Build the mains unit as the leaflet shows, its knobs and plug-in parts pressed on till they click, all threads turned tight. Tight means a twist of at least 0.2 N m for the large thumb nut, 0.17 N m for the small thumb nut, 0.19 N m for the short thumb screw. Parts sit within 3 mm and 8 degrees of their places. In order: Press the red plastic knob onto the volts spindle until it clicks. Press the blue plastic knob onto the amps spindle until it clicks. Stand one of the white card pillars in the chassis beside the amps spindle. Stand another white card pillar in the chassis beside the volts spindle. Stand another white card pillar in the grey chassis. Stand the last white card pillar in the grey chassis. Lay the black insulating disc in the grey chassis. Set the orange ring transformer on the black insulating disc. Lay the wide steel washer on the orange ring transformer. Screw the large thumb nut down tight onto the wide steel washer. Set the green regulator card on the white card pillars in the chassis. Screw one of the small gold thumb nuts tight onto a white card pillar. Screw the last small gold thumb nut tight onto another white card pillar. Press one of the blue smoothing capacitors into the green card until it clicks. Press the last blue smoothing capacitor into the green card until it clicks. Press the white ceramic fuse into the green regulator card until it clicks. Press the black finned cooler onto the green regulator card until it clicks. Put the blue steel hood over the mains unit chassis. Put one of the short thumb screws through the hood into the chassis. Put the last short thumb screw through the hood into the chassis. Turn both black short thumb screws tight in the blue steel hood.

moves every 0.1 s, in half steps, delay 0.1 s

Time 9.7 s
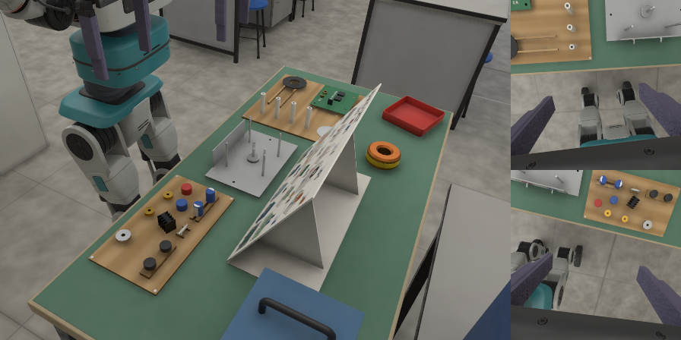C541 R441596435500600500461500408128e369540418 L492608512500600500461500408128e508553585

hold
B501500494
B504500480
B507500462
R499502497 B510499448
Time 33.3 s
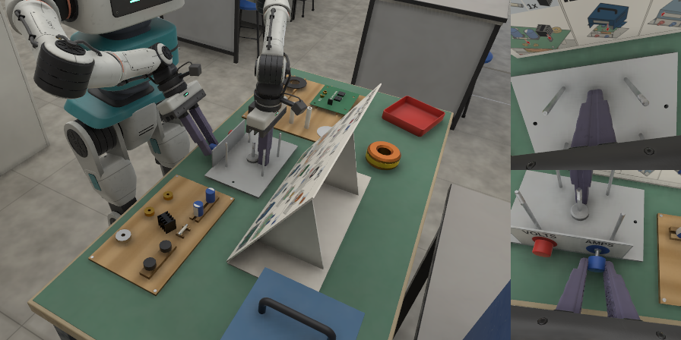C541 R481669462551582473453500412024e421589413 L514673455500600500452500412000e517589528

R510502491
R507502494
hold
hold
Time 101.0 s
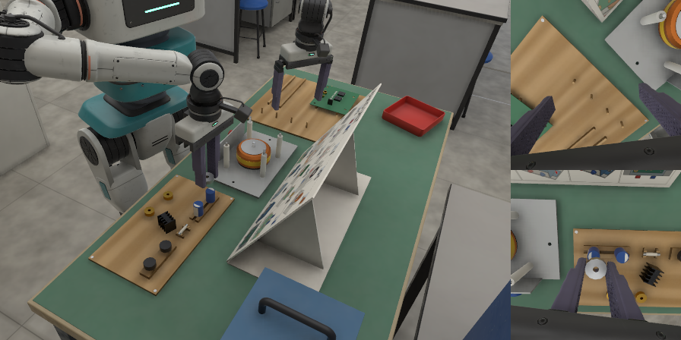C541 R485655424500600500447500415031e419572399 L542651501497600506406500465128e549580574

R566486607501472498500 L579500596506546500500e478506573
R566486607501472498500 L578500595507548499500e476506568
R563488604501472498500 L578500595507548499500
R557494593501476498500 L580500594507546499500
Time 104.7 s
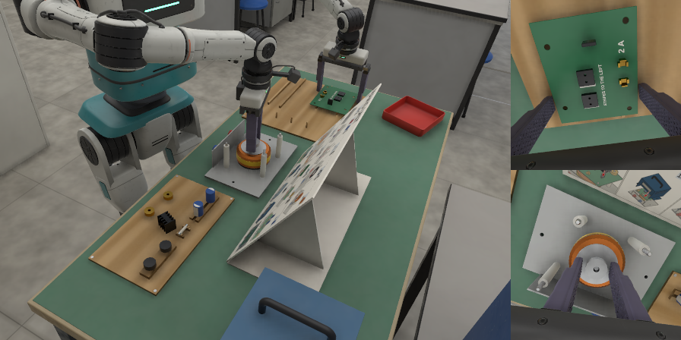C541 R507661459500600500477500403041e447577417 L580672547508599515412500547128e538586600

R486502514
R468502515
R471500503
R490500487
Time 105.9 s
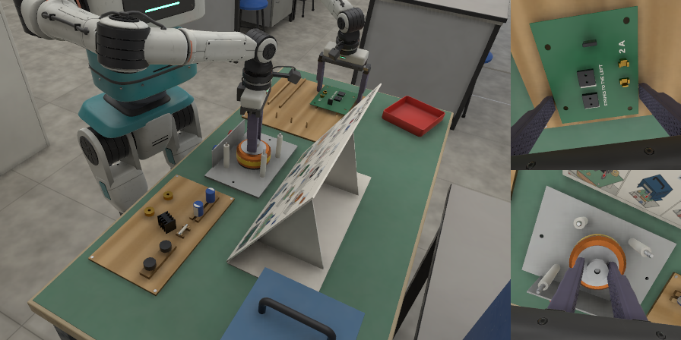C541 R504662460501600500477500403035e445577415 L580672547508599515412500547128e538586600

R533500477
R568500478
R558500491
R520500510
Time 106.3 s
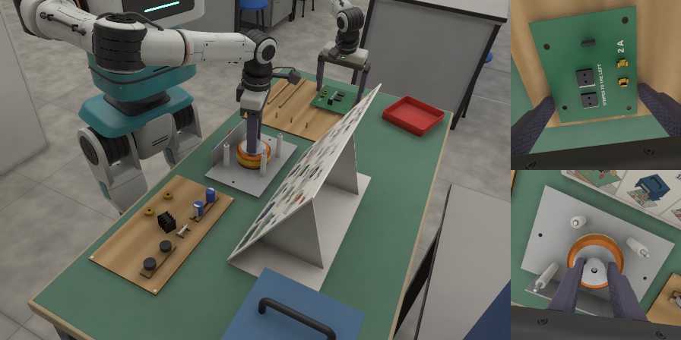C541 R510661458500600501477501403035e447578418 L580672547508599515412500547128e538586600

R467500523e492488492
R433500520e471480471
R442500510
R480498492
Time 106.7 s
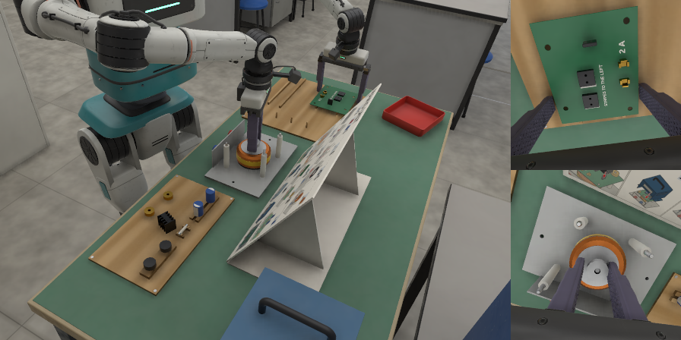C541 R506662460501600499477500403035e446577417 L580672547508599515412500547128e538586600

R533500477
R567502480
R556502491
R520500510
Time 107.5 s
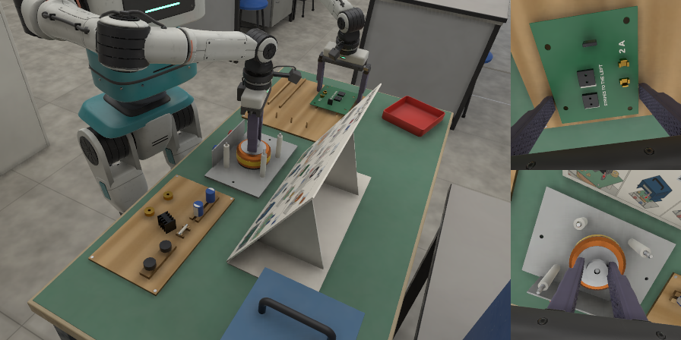C541 R506662460501600500477500403035e446577417 L580672547508599515412500547128e538586600

R533500477
R568502478
R558500491
R520500510
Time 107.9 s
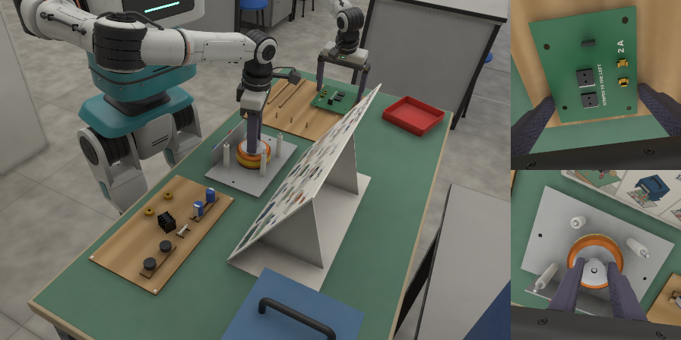C541 R510661458500600501477501403035e447578418 L580672547508599515412500547128e538586600

R467500523
R433500520
R442500510e474484474
R478500491
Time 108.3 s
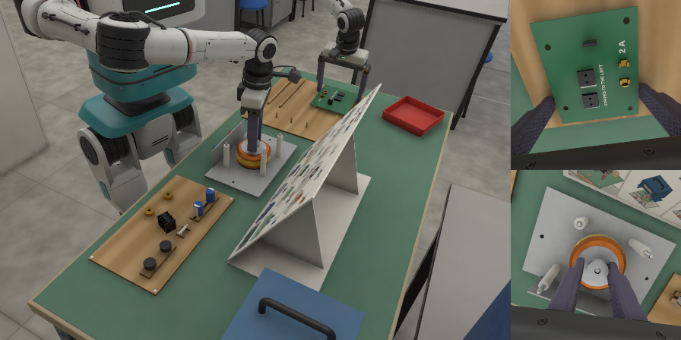C541 R506662460501600499477500403035e446577417 L580672547508599515412500547128e538586600

R533500477
R567500480
R558500491
R521500511
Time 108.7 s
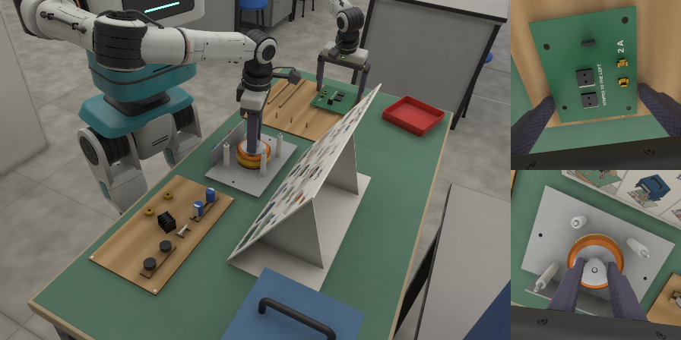C541 R510661458500600501477501403035e447578418 L580672547508599515412500547128e538587600

R466500525
R431500521
R442500509
R480498490
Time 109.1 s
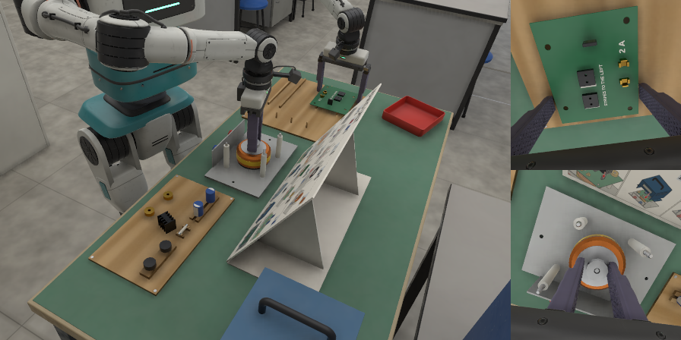C541 R505662460501600500477500403035e446577417 L580672547508599515412500547128e538587600

R534500475
R567502480
R557502493
R520500510
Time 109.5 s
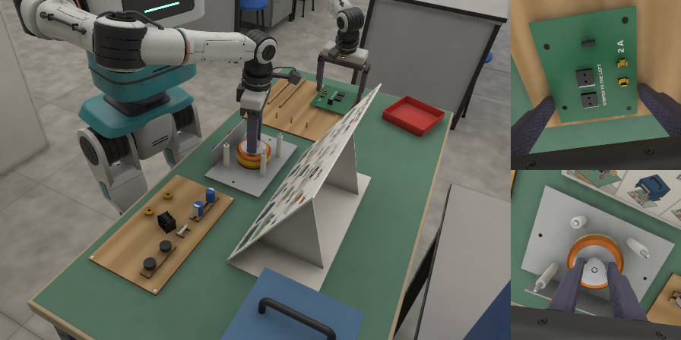C541 R510661458500600501477501403035e447578418 L580672547508599515412500547128e538587600

R467500523
R433498520
R442498510
R480498492
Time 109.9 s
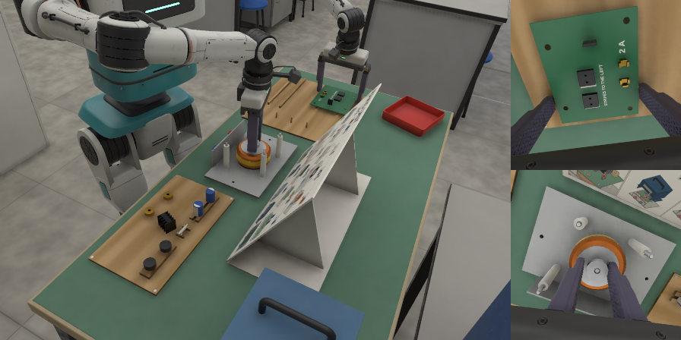C541 R506662460501600499477500403035e446577417 L580672547508599515412500547128e538587600

R534500475
R568502478
R558502491
R520500510
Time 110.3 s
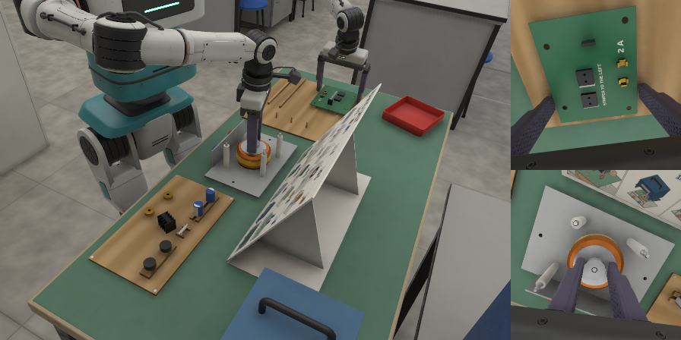C541 R510661458500600501477501403035e447578418 L580672547508599515412500547128e538587600

R466500525e492486492
R432498522
R440500508
R478500491
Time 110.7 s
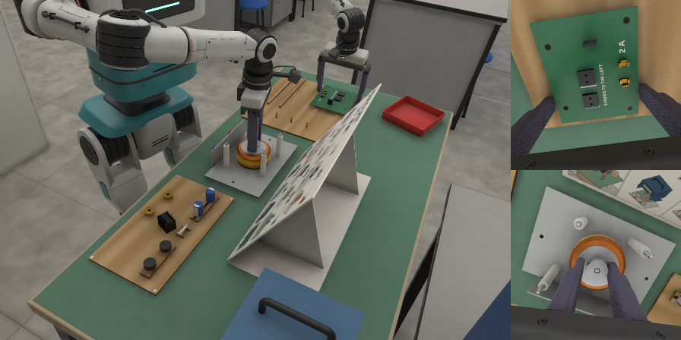C541 R506662460501600499477500403035e446576417 L580672547508599515412500547128e538586600

R533500477
R565500479
R536500491
R489500506
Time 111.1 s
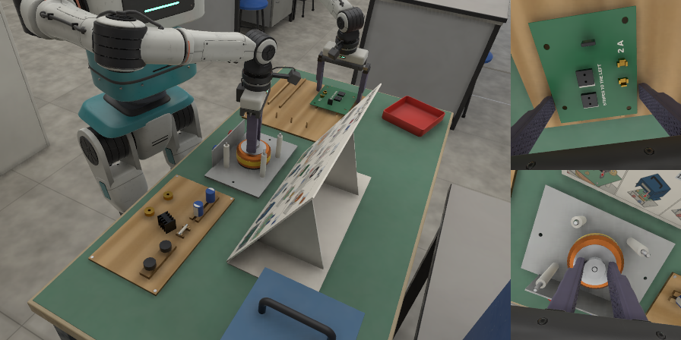C541 R509661458500600501477501403035e447578418 L580672547508599515412500547128e538586600

R478500510
hold
hold
R500500500
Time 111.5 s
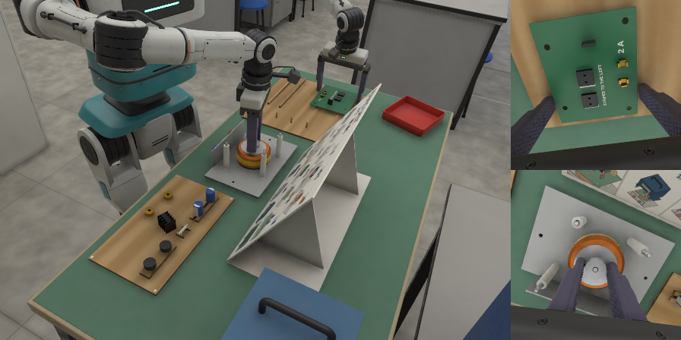C541 R508661459501600500477500403035e447577417 L580672547508599515412500547128e538586600

R497500501500500500465
hold
hold
hold
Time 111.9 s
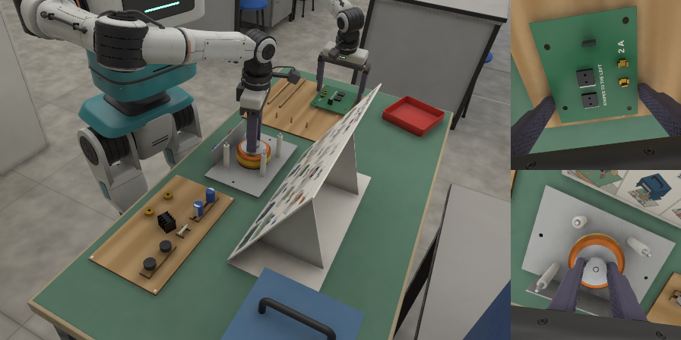C541 R507661459501600500477500403035e447577417 L580672547508599515412500547128e538586600

hold
hold
R502500501500508500500
R502500501500544500500
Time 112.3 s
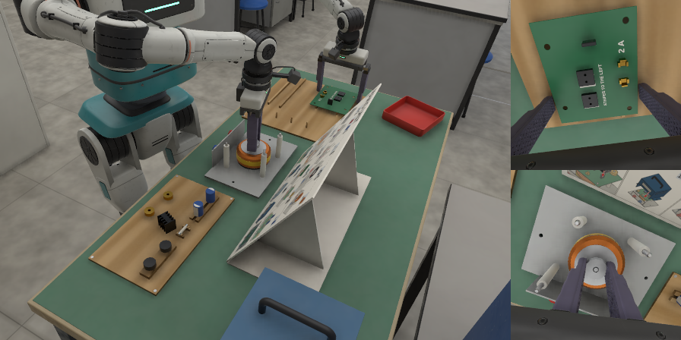C541 R507661459501600500477500403029e447577417 L580672547508599515412500547128e538586600

R502500501500584500500
R500500500500604500500e504486506
R500500500500608500500
R500500500500606500500
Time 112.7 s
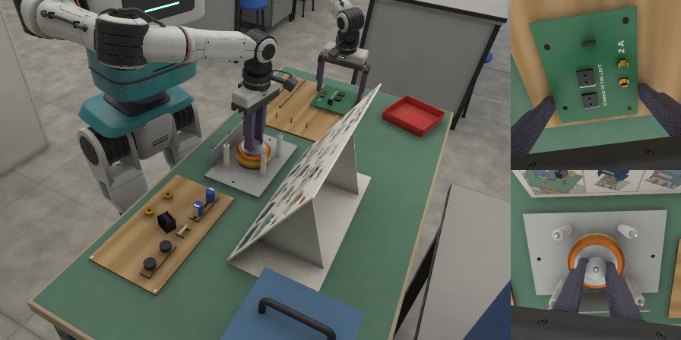C541 R507662459500600500431500428028e447576418 L580672547508599515412500547128e538586600

R500500500500602500500
R500498500500578500500
R500498500500550500500
R500498500500538500500
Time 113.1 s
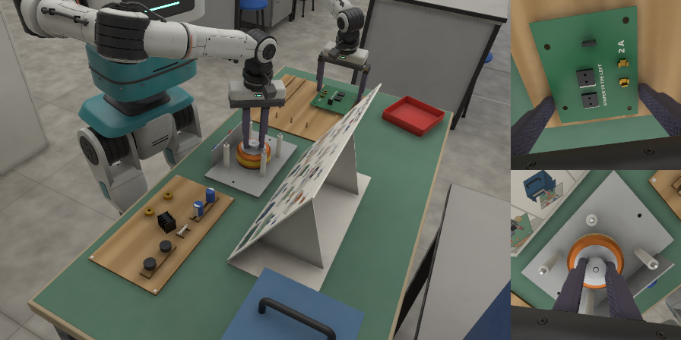C541 R507662459500600500400500491028e447574418 L580672547508599515412500547128e538586600

R500498500500536500500
R500498500500536500500
R500498500500540500500
R500498500500564500500e502488505
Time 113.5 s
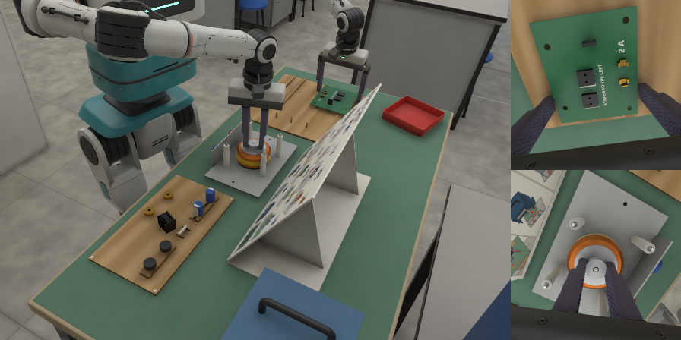C541 R507662459500600500402500519028e448574419 L580672547508599515412500547128e538586600

R500498500500586500500
R500498500500574500500
R500498500500550500500
R500498500500538500500
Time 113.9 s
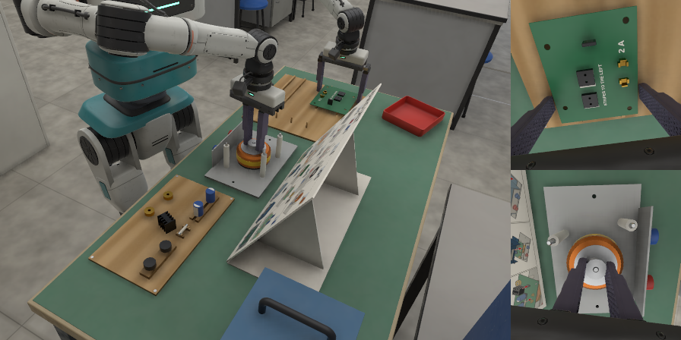C541 R507662459500600500424500566028e448572420 L580672547508599515412500547128e538586600

R499498502500536500500
R499498502500536500500
R499498502500536500500
R499498502500534500500
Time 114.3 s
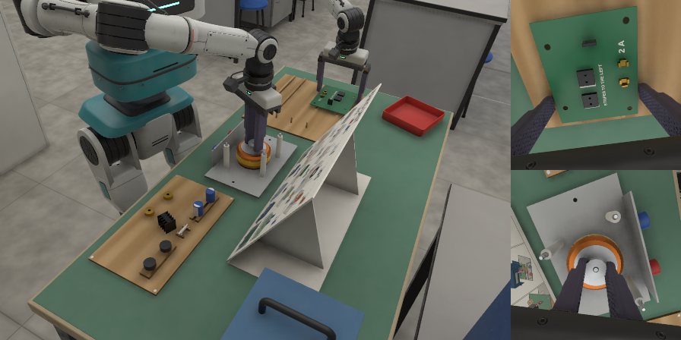C541 R508662459500600500446500584028e448571420 L580672547508599515412500547128e538586600

R499498502500534500500
R499498502500536500500
R499498502500536500500
R499498502500534500500e500488504
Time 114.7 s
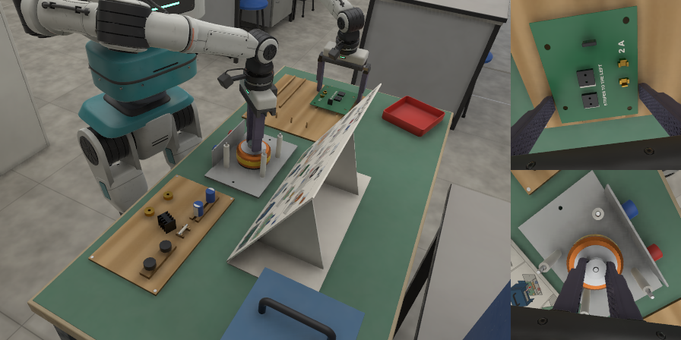C541 R508662459500600500474500596028e448570420 L580672547508599515412500547128e538586600

R499498502500534500500
R499498502500536500500
R499498502500538500500
R500500500500488500500
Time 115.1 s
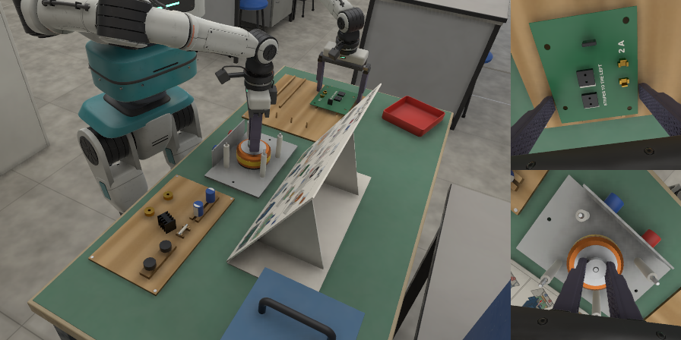C541 R508662459500600500499500600028e448568421 L580672547508599515412500547128e538586600

hold
hold
hold
hold
R500500500500526500500
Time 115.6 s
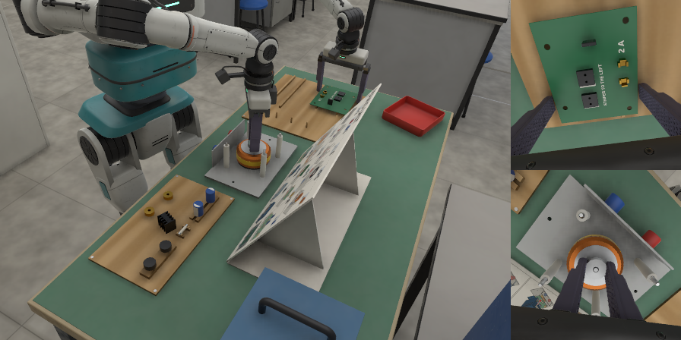C541 R508662459499600500491500600028e448569421 L580672547508599515412500547128e538586600

R500500500500548500500
R500500500500538500500
hold
hold
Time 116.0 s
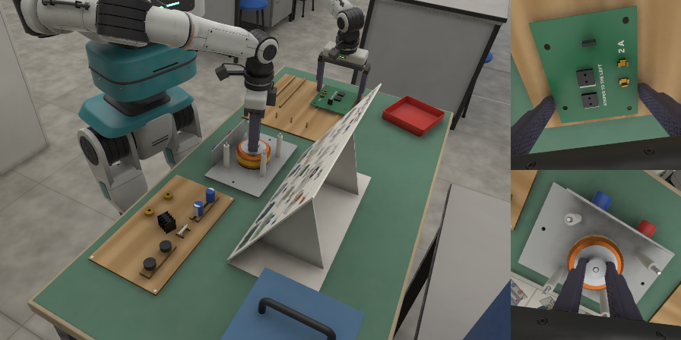C541 R508662459499600500513500599028e448568421 L580672547508599515412500547128e538586600

R500500500500504500511 L500500500500500500460
L500500500500500500460
L500500500500500500460
hold
L500500500500500500460
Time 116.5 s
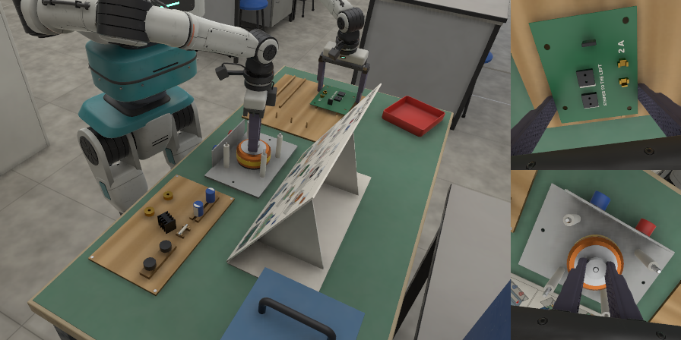C541 R507662459499600500514500599038e448568421 L580672547508599515412500547122e538586600

L500500500500500500490
R500494500500500500500 L500496500500500500490
R495470496500496500500 L500476500500500500490
R488444488500488500500 L497456492
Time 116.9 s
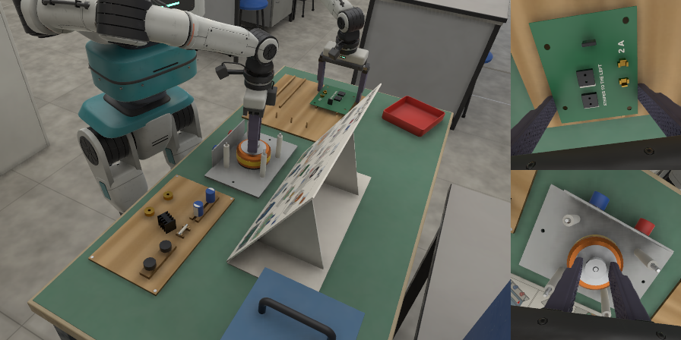C541 R507659459499600500514500599039e447566421 L580670547508598515412500547122e538586600

R458442465500462500500 L479456461
R431458441500438500500 L463468428
R417480424500422500500 L454470403
R409494421500416500500e404498434 L447472393
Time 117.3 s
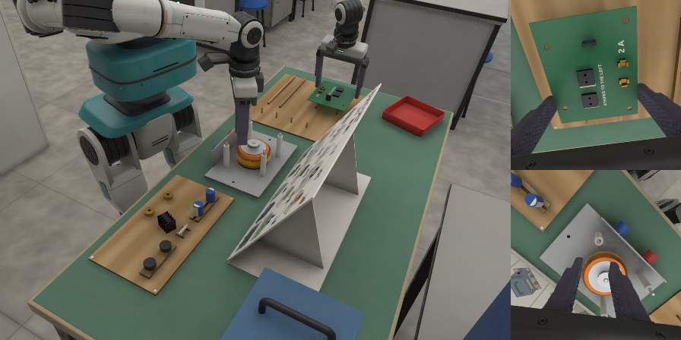C541 R497650450500600500480500598039e438562413 L574663536508598515412500547122e540585597

R409500421501416503500e399502441 L444472390
R409500421499416502500 L441474391
R407502420499414502500 L435474395500502500500
R407502420499414502500 L428474401e518484410
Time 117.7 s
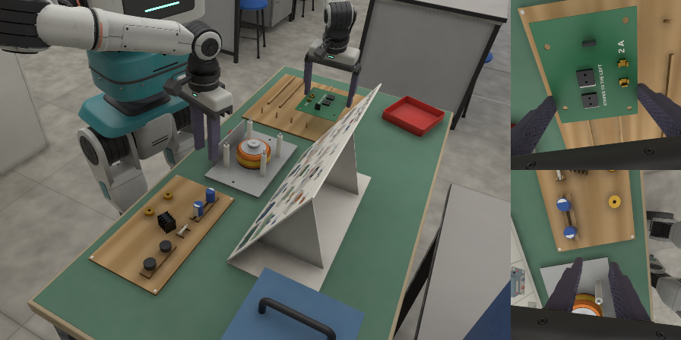C541 R477649432501600500426501567039e415562400 L562657513508598516412500547122e548584579

R409502421499416502500 L422474407e513482410
R414506425499420502500 L413476412e507484410
R431524441499436502500 L409478417
R454538459499456502500 L407478420
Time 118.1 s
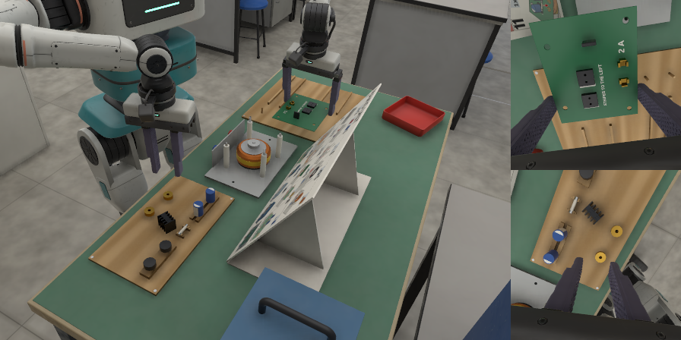C541 R458651416501600500401501512039e389568394 L544652493509598516412500548122e551581559

R476546479499474502500 L406480420
R490542492499490502500 L406480420
R497526497499498502500 L410482424499502502500e472488402
L419488429e467486413
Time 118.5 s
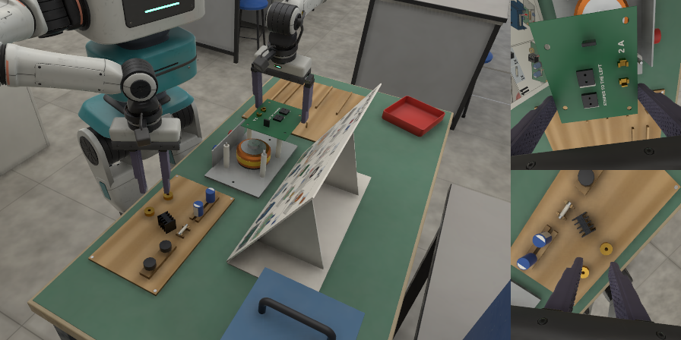C541 R453660412500600500400500496039e382573394 L523647475509598516412500548122e548580536

Re502494501 L446508454
L474528478
L494524493
hold
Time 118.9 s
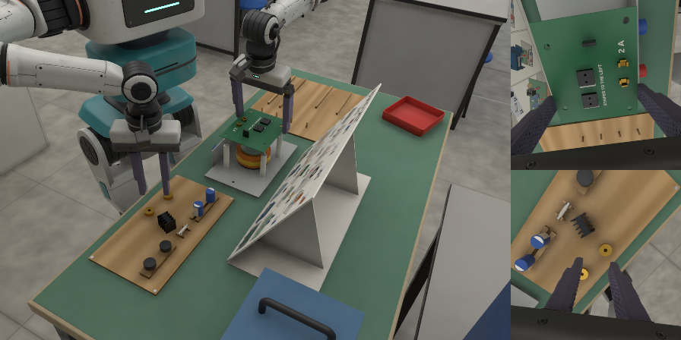C541 R453660412500600500400500496039e383572394 L513650467509598516412500548122e542580522

L500500500
hold
hold
hold
R502500501
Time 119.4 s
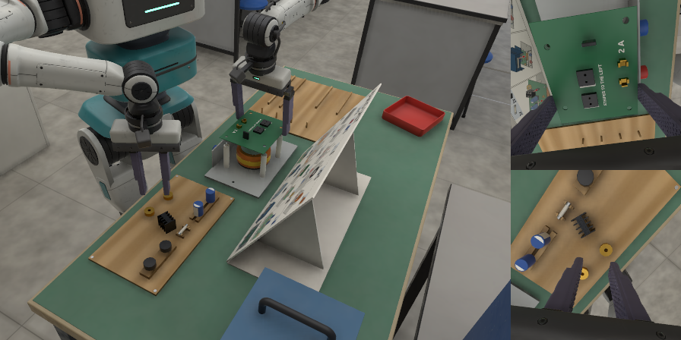C541 R453660412500600500400500496039e383572394 L513650467508598515413500548122e543580523

hold
hold
R501500498
hold
R500500500
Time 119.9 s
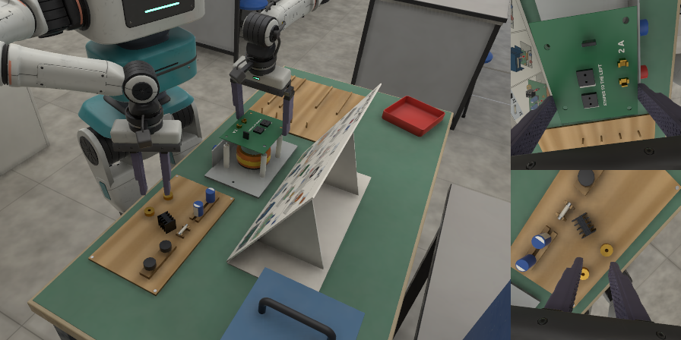C541 R453660412500600500400500496039e383572394 L513650467508598515413500548122e543580523

L500502500
L498506499500498500500
L498508499500496500500
L500510500
L500512500
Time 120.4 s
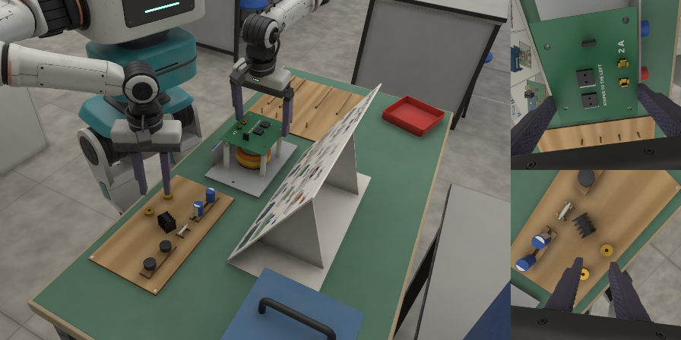C541 R453660412500600500400500496039e383572394 L513652467508598516412500547122e542581522

L500516500
L500518500
L500518500
L500514500
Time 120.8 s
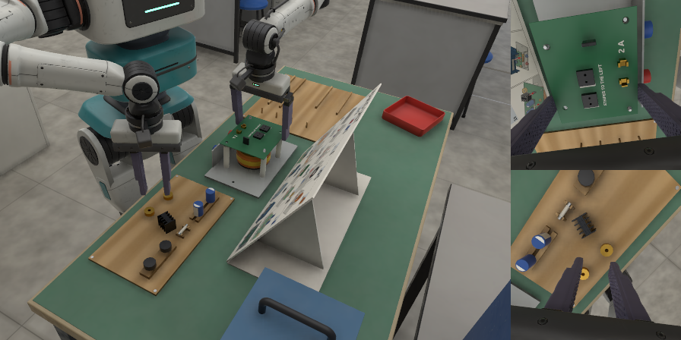C541 R453660412500600500400500496039e383572394 L513655467508598516412500547122e543582522

L500508500
hold
hold
R500500500500500500497 L500502500500500500510
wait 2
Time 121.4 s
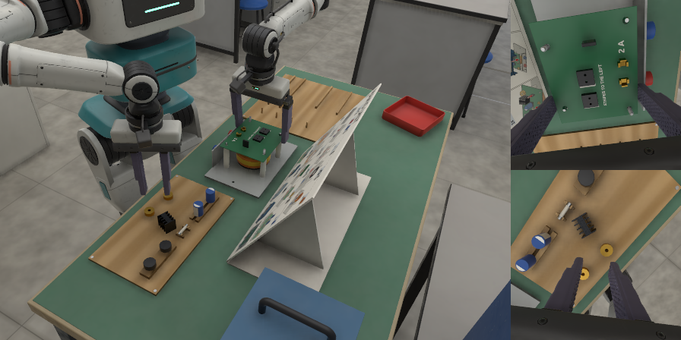C541 R453660412500600500400500496039e383572394 L512656466508599515412500547122e543583522

hold
hold
hold
R502498505500490500500 L502484505503494499500
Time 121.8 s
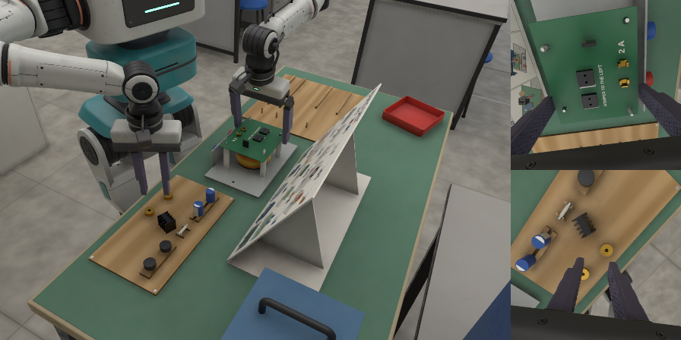C541 R453660412500600500400500496036e383572394 L512657466508598515412500547128e543583522

R507494514500476500500 L507458514503480497500
R515502526500456500500 L517452527507458499500
R521522539500436500500 L527468544512432498500
R520536536500438500500 L533484555516414498500
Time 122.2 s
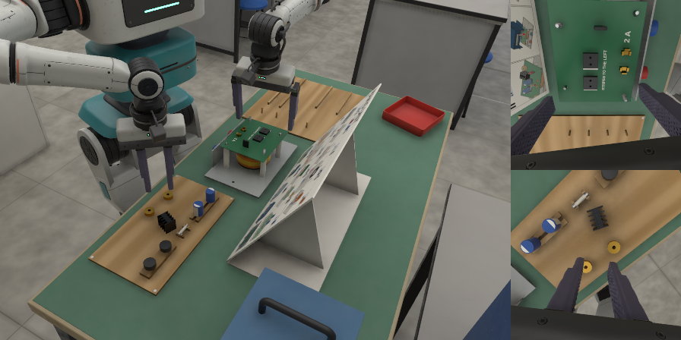C541 R455660416500600500404500471036e386572393 L515649471505598521403500525128e543580524

R512540522500460500500 L533488557517410501500e518494546
R504530510500480500500 L529488555516410504500
R500514504 L530488553517410507500
L529490551516410509500
